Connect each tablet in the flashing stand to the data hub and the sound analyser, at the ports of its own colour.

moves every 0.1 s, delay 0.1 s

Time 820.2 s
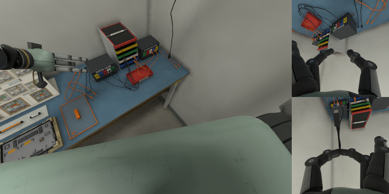C562 R537512389467571562412500452000t500491630i523588640m500505632r477588640e610491299 L412581340512573567401500517034t500526645i523398629m500475647r477397629e358531233

hold
hold
hold
hold
hold
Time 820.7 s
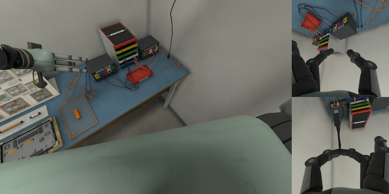C562 R537512389467571562412500452000t500491630i523588640m500505632r477588640e610491299 L412581340512573567401500517034t500526645i523398629m500475647r477397629e358531233

hold
hold
hold
R494500495499499499500
R486502491498498498500
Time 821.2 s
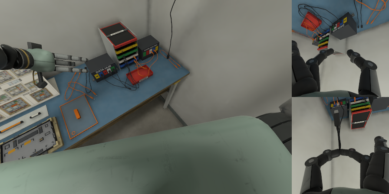C562 R537512389467571562412500452000t500491630i523588640m500505632r477588640e610491299 L412581340512573567401500517034t500526645i523398629m500475647r477397629e358531233

R477503486497496497500
R470504481496495496500e481484500
R465505478495495495500e475478497
R463504478495495495500e473481501
R462505477495494495500e471485505
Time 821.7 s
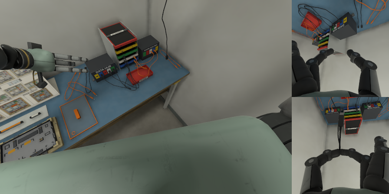C562 R521514379468578554416503445000t500491630i523588640m500505632r477588640e602485299 L412581340511573567401500517034t500526645i523398629m500475647r477397629e358531233

R463506478495494495500
R463506478495493495500
R463505478494493496500e468485498
R463506477494493496500e467484496
R463504477495494496500
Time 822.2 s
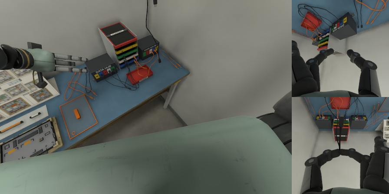C562 R501518367470586541424505435000t500491630i523588640m500505632r477588640e586477299 L412581340511573567401500517034t500526645i523398629m500475647r477397629e358530233

R463505477495494496500
R464506479495493496500
R464506479495493497500
R465506479494493497500 L502499499500499499500
R464507478494493497500e462497499 L502501498500498497500
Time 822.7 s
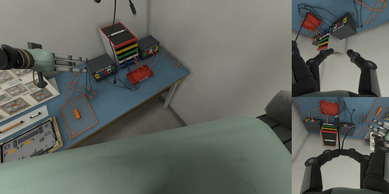C562 R480521355472592529433503426000t500491630i523588640m500505632r477588640e568473300 L412581340512573567401500516034t500526645i523398629m500475647r477397629e359530233

R465508478495493497500 L503504498499495493500
R468510479496494497500 L504510497496489484500
R474513484496495498500 L506515496493484476500
R484514490497497499500 L507520495492480470500
R494514495 L508522495491478467500
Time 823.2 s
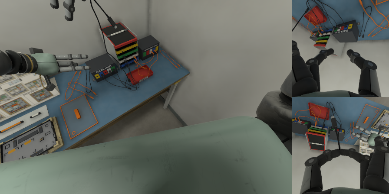C562 R462528345475595518442500419000t500491630i523588640m500505632r477588640e550473300 L415587339520573565405530496034t500526645i523398629m500475647r477397629e358534232

R500513497 L508523494488477465500
R502513498 L508523494486477465500
R502513499500499500500 L508523494485477466500
R502513499 L507523495484478468500
R502513499 L507523495482479468500
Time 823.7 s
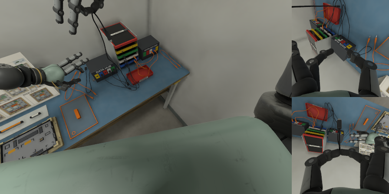C562 R461535344476595517443500418000t500491630i523588640m500505632r477588640e550475304 L419600336539569561453571448034t500526645i523398629m500475647r477397629e357541226

R502513499 L508524495480479468500
R502512499 L508523495478479469500
R502512499 L508523494477480470500
R502513499 L508523494476480471500
R501512498 L508522495476481472500
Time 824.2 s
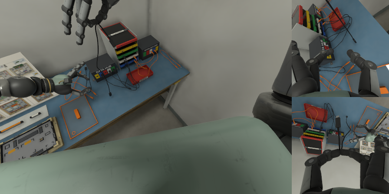C562 R461543344476595517442500418000t500491630i523588640m500505632r477588640e552478308 L423613334556564552521551416034t500526645i523398629m500475647r477397629e357544227

R501511498 L507520496477484475500
R501509499 L506517496480487480500
R502505500 L506512497485490486500
R503502499 L506508498489493490500
R502496498 L508506501
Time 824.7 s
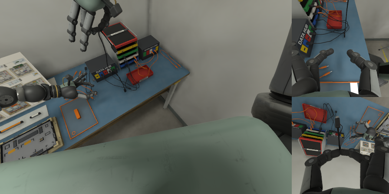C562 R461548344476595517443500418000t500491630i523588640m500505632r477588640e552481310 L426623332567558546554504416034t500526645i523398629m500475647r477397629e358547231

R502491498 L510505505499499499500
R502489499 L511504506500500500500
R501489499e496495493 L511504506
R501489499 L511504505
R501489499 L511504505
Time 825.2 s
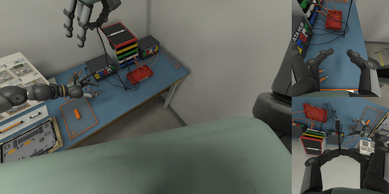C562 R461544344476595517443500418000t500491630i523588640m500505632r477588640e552479308 L431626335568557545556500417034t500526645i523398629m500475647r477397629e358548237

R502489499 L511504506
R502489499 L511504506
R502489499 L511504505
R502489498 L510504504
R501485498 L506502502
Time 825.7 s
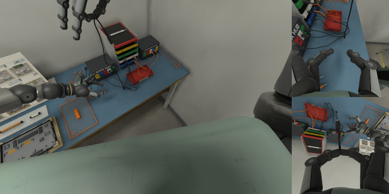C562 R461538344476595517443500418000t500491630i523588640m500505632r477588640e551477305 L436629339568557545556500417034t500526645i523398629m500475647r477397629e359549244

R501480499
R502477499 L501499499
R502478498
R502480499
R501485499e493493488
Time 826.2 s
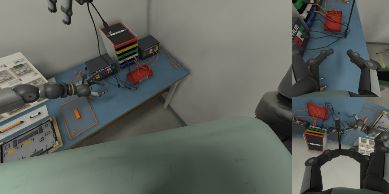C562 R461527344476595517443500418000t500491630i523588640m500505632r477588640e548473300 L437629339568557546556500417034t500526645i523398629m500475647r477397629e359549246

R501491499e495494491
Re497499497
hold
hold
hold
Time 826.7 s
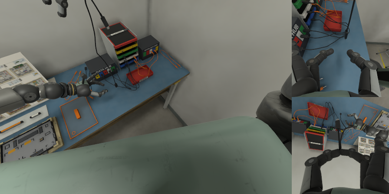C562 R461524344476595517443500418000t500491630i523588640m500505632r477588640e547471297 L437629339568557545556500417034t500526645i523398629m500475647r477397629e359549246

hold
R503500499
hold
hold
hold
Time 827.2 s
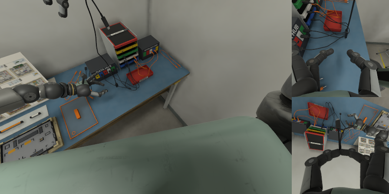C562 R461525344476595517443500418000t500491630i523588640m500505632r477588640e547471297 L437629339568557545556500417034t500526645i523398629m500475647r477397629e359549246

hold
hold
hold
hold
hold
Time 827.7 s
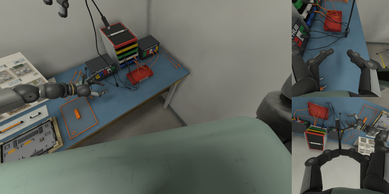C562 R461525344476595517443500418000t500491630i523588640m500505632r477588640e547471297 L437629339568557545556500417034t500526645i523398629m500475647r477397629e359549246

hold
hold
hold
hold
R503499499500495500500 L503499501500503500500
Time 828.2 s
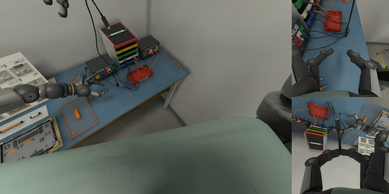C562 R461525344476595517443500418000t500491630i523588640m500505632r477588640e547471297 L437629339568557545556500417034t500526645i523398629m500475647r477397629e359549246

R503499500500490499500 L504500503500507501500
R504499501499484498500 L506501506500510501500
R505499502499478498500 L507501508499513501500
R506499503499472499500t500504498 L509502509499517501500
R506498504499468499500i500499500m500493496r500499501 L511503511500520501500e516496541
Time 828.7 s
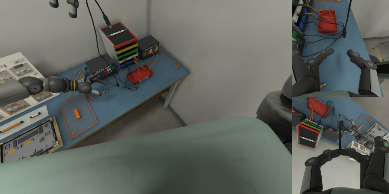C562 R463525345474596509469500405000t500491630i523588640m500505632r477588640e547471297 L440630342575558532540500408034t500526645i523398629m500475647r477397629e361549253

R506498503500467500500t500505497i500498501m500493495r500496502 L512503512500520500500e520494544
R506498502500468501500i500496502m500492495r500495503 L511503511500519500500
R506499502500473502500t500506496i500494503m500491494r500494503 L509502508501516500500
R504498501500478503500i500494503m500490494r500495503 L508501506501514499500
R504499500500484502500i500494503r500495503 L505501504500510499500
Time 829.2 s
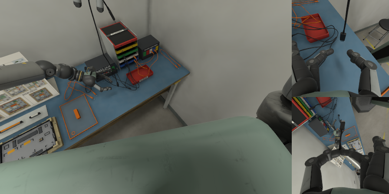C562 R465524347472596492525500403000t500491630i523584642m500505632r477583642e546471296 L444632347581558505506500400034t500526645i523398629m500475647r477397629e371546274

R503499499500490501500t500505497i500495502m500491495r500496502 L504500503500506499500
R502499499500495501500t500504498i500498501m500494496r500498501
Rt500503498i500503499m500495497r500503498
Ri500506497r500506497
Ri500506497r500507496
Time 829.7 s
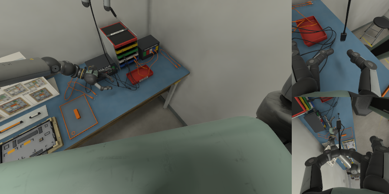C562 R465523347472595488538500408000t500491630i523581644m500505632r477580644e546471297 L445632348582557498498500400034t500526645i523398629m500475647r477397629e375546280

Ri500505497r500506497
Ri500504498
Rr500503499 L502500499
Ri500502499 L502500499
hold
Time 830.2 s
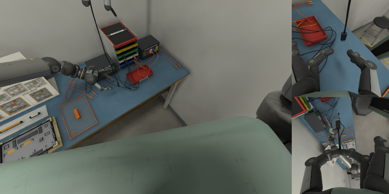C562 R465523347472595488538500407000t500491630i523587640m500505632r477588640e546472297 L446632348582557498498500400034t500526645i523398629m500475647r477397629e375546280

hold
Rr500500499 L501496496500496500500
L502492493500492500500
L508491492500491501500
Rr500501500 L516491493500491501500
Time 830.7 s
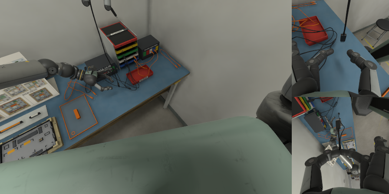C562 R465523347472595488538500407000t500491630i523588640m500505632r477588640e546471297 L446630347582557505506500400034t500526645i523398629m500475647r477397629e372547276

L521493497500494500500
L523497500
L520499501
L514499501500499500500
L508499500
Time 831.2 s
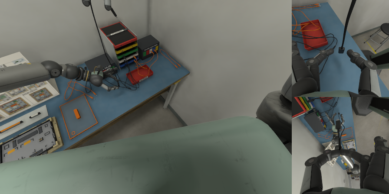C562 R465523347472595488538500407000t500491630i523588640m500505632r477589640e546472297 L456629347581557510513500401034t500526645i523398629m500475647r477397629e371548274

hold
hold
hold
L501499499
Lt500498500m500502500
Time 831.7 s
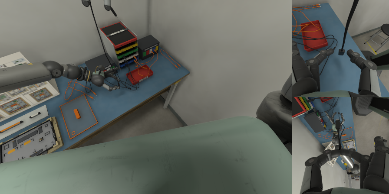C562 R465523347472595489538500407000t500491630i523588640m500505632r477589640e546472297 L457629347581557511514500401034t500526645i523398629m500475647r477397629e371548275

L503498498t500499500
Lt500491498i500502502m500514496r500502501
L503498498t500499500i500499500m500501500r500501500
Lt500496500m500502500r500500499
Lt500497501m500501502
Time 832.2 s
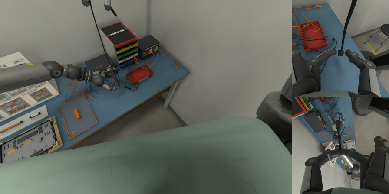C562 R465523347472595488538500407000t500491630i523588640m500505632r477589640e546472297 L458628346581557511513500401023t500522644i523398629m500482645r477399630e371548274

hold
Lt500496500m500504500r500499500
Lt500495500m500505500
Lt500495500m500505500
Lt500495500m500505500
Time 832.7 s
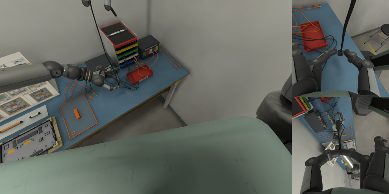C562 R465523347472595488538500407000t500491630i523588640m500505632r477589640e546472297 L458628346581557511514500401015t500518645i523399630m500485647r477397628e371548274

Lt500496498i500499499m500507497
Lt500480490i500501501m500530483r500503503
Lt500468480i500504503m500547464r500506505
Lt500462474i500507506m500551454r500506505
Lt500464475i500507506m500550455r500506505
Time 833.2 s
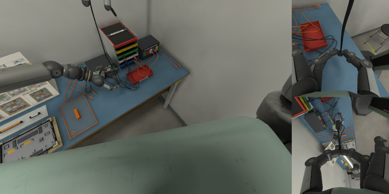C562 R465523347472595488538500407000t500491630i523588640m500505632r477589640e546472297 L458628346581557511514500401009t500514644i523401633m500488646r477401632e371548274

Li500506505m500551455r500506505
Li500506504r500506505
Lt500465477r500506504
R502500498 L500499498
R502505498500504500500 L496497493500499502500r500503502e497493498
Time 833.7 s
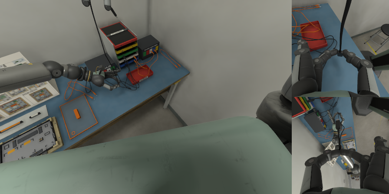C562 R465523347472595488538500407000t500491630i523588640m500505632r477589640e546472297 L458628346581557511514500401008t500513643i523413641m500487646r477410639e371548274

R502512497501508500500 L491494487499498504500i500497498r500505503
R503520496501513500500 L485490481498496506500
R504525495501516501500 L480489475497494508500
R505527495501518501500 L477486472497493509500
R505529495500519502500 L476486471497493509500i500497498r500503501
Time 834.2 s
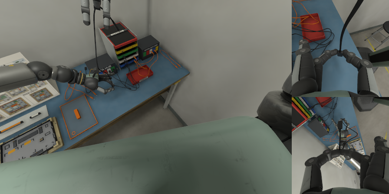C562 R466534346470595496517502402000t500491630i523588640m500505632r477589640e553474302 L450625337574566515521498402008t500513643i523414642m500487646r477415642e366543265

R504530496500520502500m500494496e519513516 L476487471497493509500
R504529496501519502500i500499500 L477488471497493508500
R503530495501519503500 L476487470497493509500m500551454r500504502
R504531495500519504500t500504497r500499500 L476487471497493509500
R504534495500517504500 L478487473498493508500
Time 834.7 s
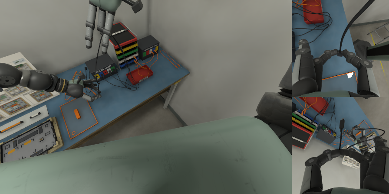C562 R467551344466594509480502402000t500491630i523587640m500505632r477589640e564481311 L436618321560578521535498406008t500513643i523414642m500487646r477419644e359539244

R504537496500515504500i500499501r500498501 L480488475498494507500
R503538496500513503500t500505497i500497502m500493495r500496502e503515513 L483490479498495506500
R502540497500510503500t500503498i500498502m500495497r500497502e499514513 L486492482498496505500
R502539497500506502500i500500501r500499500e497516514 L489494486499498503500
R502538497500503501500i500502499r500502499e495517514 L493496491500499502500
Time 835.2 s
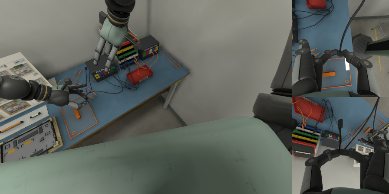C562 R468572343464592517457500410000t500491630i523585642m500505632r477585642e567489319 L425614310548584524545500411008t500513643i523414642m500487646r477421645e357542227

R502540497e493519514 L496497493
R501539497i500503498r500503499e492519513 L497497494
R501539498500500500500i500502499e492519513 L497497495499500500500
R501539497i500501499e491520513 L497497495
R501539497i500500499e490520512 L497497495
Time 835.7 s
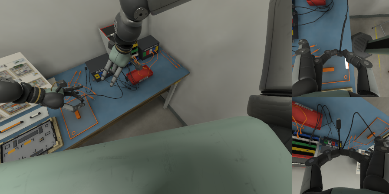C562 R468594342464592518455500411000t500491630i523589640m500505632r477588640e564499326 L422612306547585524546500411008t500513643i523414642m500487646r477421645e358544221

R501539498r500501499 L497497494
R501538498i500501500 L497497494
R501538498 L497498495
R501539497r500499500 L497498495
R502539497i500499500r500499500e490524509 L497497495
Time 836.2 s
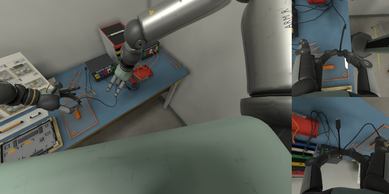C562 R467616341464592518455500411000t500491630i523589640m500505632r477589639e559511332 L420611304547585524546500411008t500513643i523414642m500487646r477421645e358545218

R501539497i500502499e490524508 L498497494
R501538498r500501500e489525507 L498497494
R501536498t500498499i500505496m500502498r500504498 L497497495
R501531498t500488500i500506495m500514499r500509494 L497497496
R501524499t500480501i500509493m500522499r500513490 L499498497
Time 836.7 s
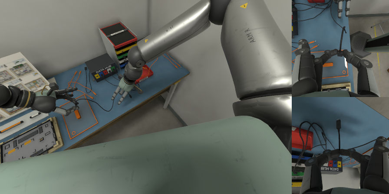C562 R467637340465592518455500411000t500490629i523592638m500506631r477590639e554525337 L418610301547585524546499411008t500513643i523414642m500487646r477421645e359546214

R501516498t500481500i500511491m500520500 L500499497
R502507499t500487499i500509493m500513500
Ri500506494
R506495500
R512491501i500502498
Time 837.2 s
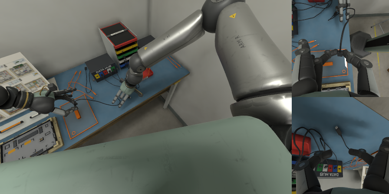C562 R468643340464592518455500411038t500471628i523601631m500527631r477602630e553531338 L417610301547585524546500411008t500513643i523413642m500487646r477421645e359547213

R518487503
R523484503e521484497
R527481505
R528480505
R526483504
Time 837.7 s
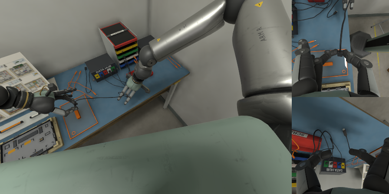C562 R479635343464592518455500411040t500470629i523603629m500528631r477602629e563524337 L417610301547585524546499411008t500513643i523413642m500487646r477421645e359547213

R522485503e526495495
R516489502e522502497
R511492502e516504498
R506496500e507502499
Re502502500
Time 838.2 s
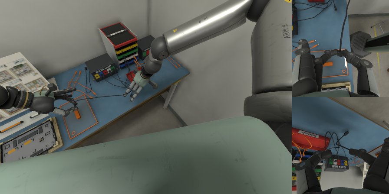C562 R487629345464592518455500411040t500470629i523602629m500528631r477602629e576522334 L417610301547585524546499411008t500513643i523413642m500487646r477421645e358547213

hold
hold
Lt500466478m500552453r500501500
hold
R501499500
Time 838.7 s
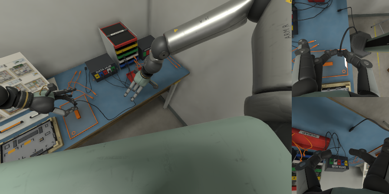C562 R488629344464592518455500411040t500470629i523602629m500528631r477602629e577522334 L417610301547585524546499411008t500513643i523413642m500487646r477422645e359547213

hold
hold
hold
hold
hold
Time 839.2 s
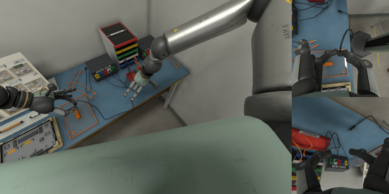C562 R488629345464592518455500411040t500470629i523602629m500528631r477602629e577522334 L417610301547585524546499411008t500513643i523413642m500487646r477422645e359547213

hold
Rt500500501m500501501
Rt500493508m500508507
Rt500480515m500523515
Rt500465516m500534515
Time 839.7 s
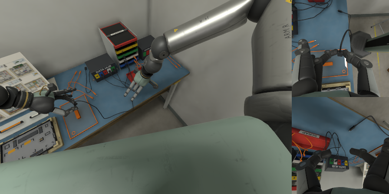C562 R488629345464592518455500411048t500467633i523602629m500532635r477602629e577522334 L417610301547585524546499411008t500513643i523413642m500487646r477422645e359547213

Rt500465511m500537509
Rt500475504m500525502
Rt500484498
Rt500492498
hold
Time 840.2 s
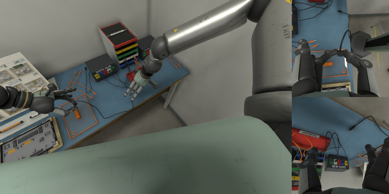C562 R488629345464592518455500411126t500428646i523602629m500574647r477602629e577522334 L417610301547585524546499411008t500513643i523413642m500487646r477422645e359547213

R501499501499501501500t500501499m500498500 L502497501501501501500
R503497505496505503500t500506500m500494500 L504494505504505502500
R506496511491510505500t500510500m500491500 L508490511507510503500
R508494518486515506500t500511500m500490500 L512484518510515504500
R510493523481519507500t500510500m500489500 L514479524513520506500
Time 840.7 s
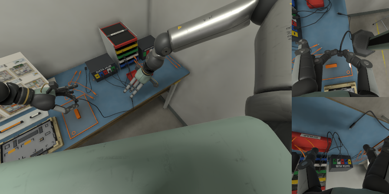C562 R489627348462591513446489417116t500433645i523602629m500566647r477602629e581524334 L419607305547585525536508407008t500513643i523413642m500487646r477422645e358545216

R511491528476523508500t500508500m500489500 L516475529517525508500
R512489532473526507500t500506500m500489500e511511499 L519473532519528509500e502476535
R511489530471526504500t500505500m500489500e499509502 L521471531520530510500e504472535
R509489527470526502500t500506499m500489499 L521469530521532512500
R507490522470525500500t500507499m500489499 L523469527522533513500
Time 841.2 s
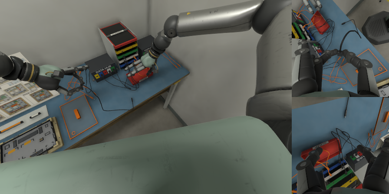C562 R493622364453588488420452464089t500443646i523602629m500550647r477602629e587529333 L428593321546584529482541410008t500513643i523413642m500487646r477422645e358534232

R504491517470524499500t500508500m500489500 L525468525524535513500
R501493510472522499500t500508500m500489501 L526470520524535513500
R498493504473521498500t500509500m500488500 L526469517524536514500e511477523
R496494498475519498500t500509500m500488500 L526470512524535515500e512476519
R493495493477516497500t500509500m500489500 L527471508524535515500t500466479m500552452e511479516
